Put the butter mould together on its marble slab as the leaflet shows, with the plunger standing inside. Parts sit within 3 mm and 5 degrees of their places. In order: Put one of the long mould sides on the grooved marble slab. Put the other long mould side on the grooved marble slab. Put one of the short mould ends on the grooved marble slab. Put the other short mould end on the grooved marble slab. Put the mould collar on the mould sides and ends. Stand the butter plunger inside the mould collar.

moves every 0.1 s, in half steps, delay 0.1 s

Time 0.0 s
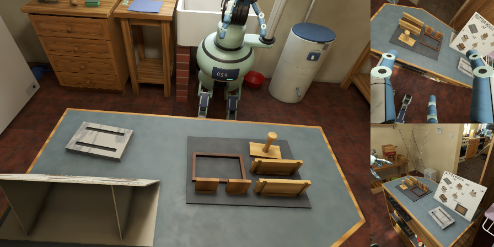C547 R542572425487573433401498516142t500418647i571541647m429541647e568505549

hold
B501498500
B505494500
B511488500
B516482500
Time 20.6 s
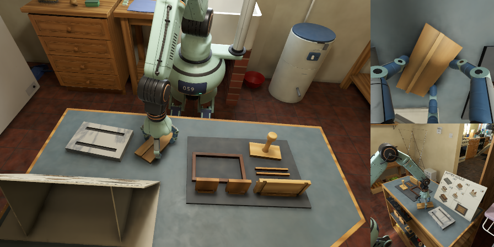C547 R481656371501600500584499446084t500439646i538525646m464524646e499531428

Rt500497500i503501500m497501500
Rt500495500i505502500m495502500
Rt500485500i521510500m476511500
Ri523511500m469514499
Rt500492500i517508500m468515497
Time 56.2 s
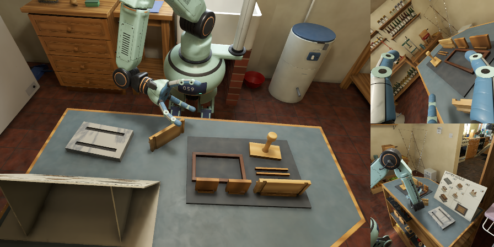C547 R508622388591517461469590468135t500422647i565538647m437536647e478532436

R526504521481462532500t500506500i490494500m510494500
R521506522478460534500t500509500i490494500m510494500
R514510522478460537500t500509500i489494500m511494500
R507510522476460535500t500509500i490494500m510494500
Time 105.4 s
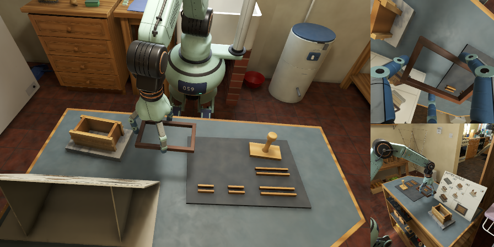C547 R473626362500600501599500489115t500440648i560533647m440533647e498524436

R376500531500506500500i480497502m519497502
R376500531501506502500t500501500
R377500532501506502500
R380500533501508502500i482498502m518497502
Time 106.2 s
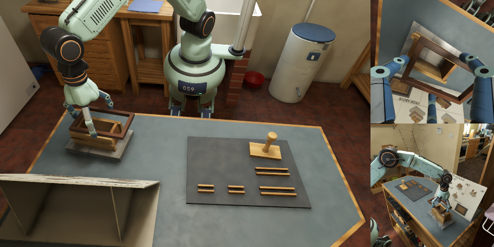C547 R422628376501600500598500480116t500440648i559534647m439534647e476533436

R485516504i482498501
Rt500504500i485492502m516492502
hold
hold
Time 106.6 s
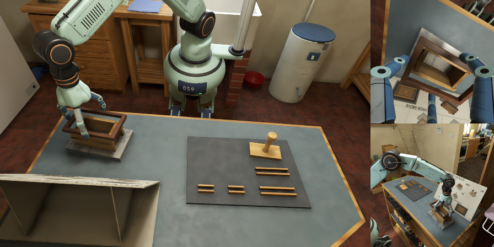C547 R420630376500600500598500480115t500440648i560533647m439533647e474535436

R494504502501502502500i484495502m516495502
R490510503t500505500
R491514502
R497514500i484496501
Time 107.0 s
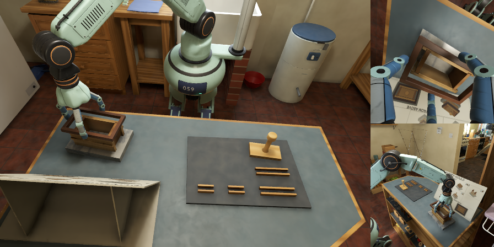C547 R419632377499600501598501480115t500440648i560532648m439532647e473536435

R500516500
R501518502
R500522500
R500524500
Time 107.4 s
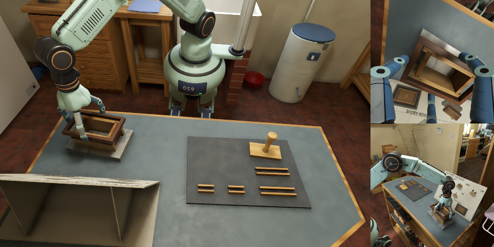C547 R418635377499600501598501480115t500440648i560532647m439532647e473537434

R500522500t500502500i485494502m516494502
R500520500
R500516500
hold
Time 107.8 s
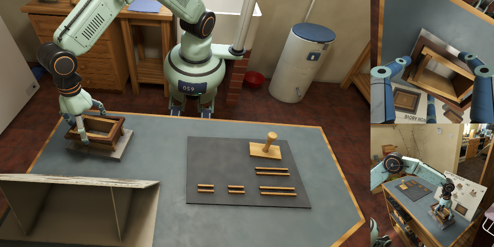C547 R418639377499600500598501480113t500442648i560530647m439531647e472538434

Rt500503500i485496502m515496502
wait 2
R502502499501500502500
R502496499500500503500
R503490500500500507500
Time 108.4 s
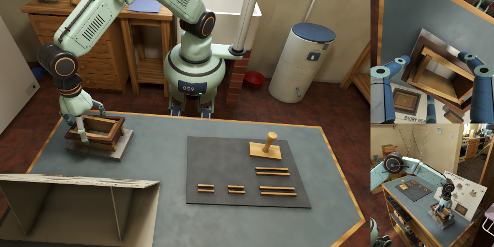C547 R418639376498600501598502480113t500442648i560530647m439531648e473538434

R503484500503500510500
R504482499503500510500t500501500
R504486499501500512500
R502490499
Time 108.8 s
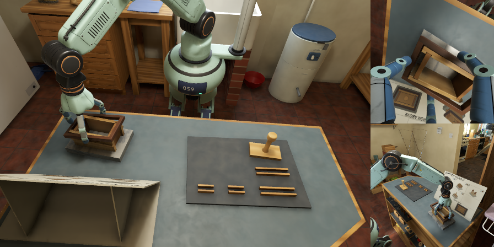C547 R419635376490599502597510479111t500444648i560529648m439530648e476534435

hold
R500500500
hold
hold
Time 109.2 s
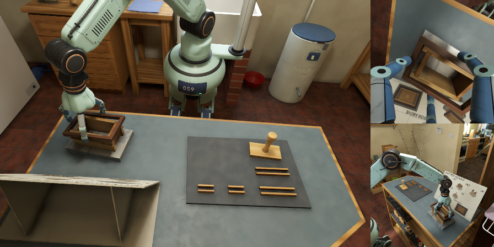C547 R419635376489599502597511480111t500444648i560529648m439530648e477534435

hold
R502498499503500508500
R504496499506502511500
R506496498504502512500
R503500500503500510500
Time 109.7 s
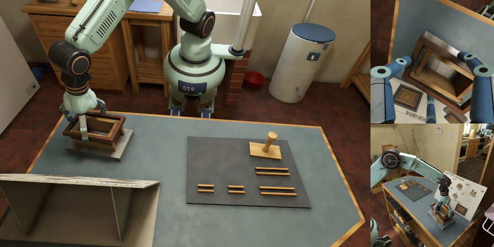C547 R419634376483598505596518479111t500444648i560529648m439530648e479533434

R503504500500500507500
R502508499501500504500
hold
hold
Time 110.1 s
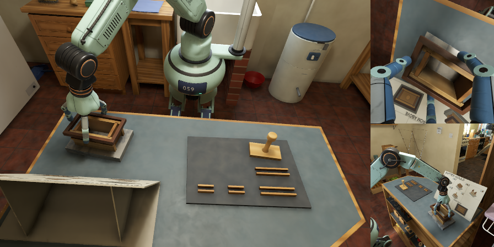C547 R420636376479598505595522480110t500444648i560529648m439530648e480533434

hold
R500508500
R500518500
R500522500
R500518500
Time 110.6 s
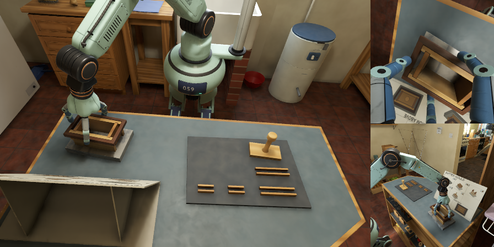C547 R420638376479598505595522479110t500444648i560529648m439530648e479534433

hold
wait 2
Rt500498500i487497501m513496501
Rt500490500i496501501m505501501
Rt500486500i505507500m497506500
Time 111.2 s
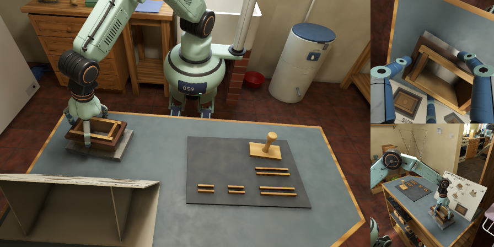C547 R420640376479598505595522479111t500443648i560529648m439529648e479535433

Rt500483499i508508499m494508499
R500502500t500488499i507509499m494508499
Rt500491499i504506499
Ri501503499m499502499
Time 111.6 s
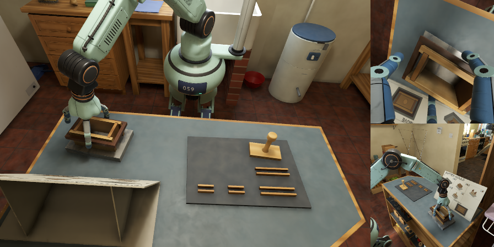C547 R420640376479598505595522479136t500425647i567537647m434537647e479535433

Rt500499500
Ri499500500
Rt500501500
R500488500
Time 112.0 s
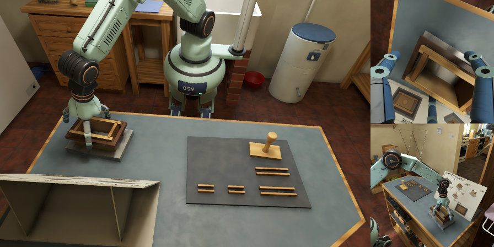C547 R420640376479598505595522479138t500423647i567539647m434538646e479535433

R503466500498502501500
R523444500496514501500t500511500i490494500m511494501
R553430498488530501500
R585440496478546501500t500510499i491494499m511494500
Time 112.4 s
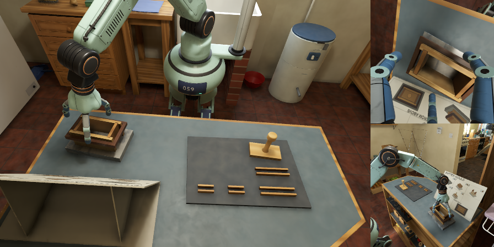C547 R425629376479598503592521468121t500431647i559535647m441534647e484528437

R609466496471556502500t500506499i491495499m509494499
R624488495466564498500i490494500m509494500
R631498494462568493500t500504500i489494500m510494500
R634498495459570488500t500506500i489493500m511494500
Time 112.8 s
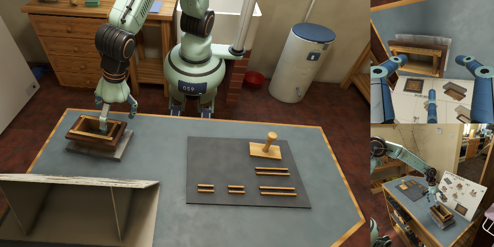C547 R451625374477597489567507426100t500438646i549528647m451528647e498517447

R634498495456570485500t500508500i490494500m511494500
R632500493457570480500t500509500i489494500m511494500
R632500493460568473500t500509500i489494500m510494500
R631500494464566469500t500509500i490495500m509495500
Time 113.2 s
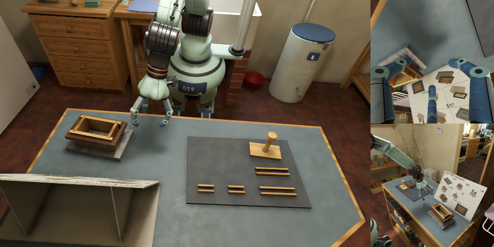C547 R480624372479593470520474406075t500448646i537521647m464521647e509510456

R634500495468566464500t500510500i496497500m504498500
R634498492473566460500t500512500i497498500m504498500
R630498493480564457500t500512500m502499500
R630500493486564455500t500502500i495497499m505497499
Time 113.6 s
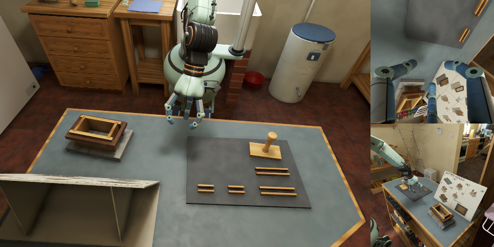C547 R508624371487590459465457417058t500461647i531518647m469518647e514508461

R631498492492566456500t500503500i499499500m501500500
R630498490497568460500t500503499i496498499m504498499
R634500489500570460500t500509498i492496498m508495498
R634500489501568464500t500501500i499500500m501499500
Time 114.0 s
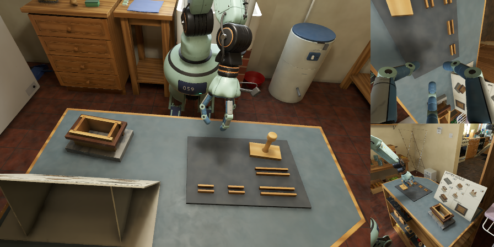C547 R537623369494592460418472449049t500465646i527516646m473516646e520510457

R632498489503568468500t500500501i503502501m496502501
R628498491503568470500
R626498491502566473500
R604498492500554477500
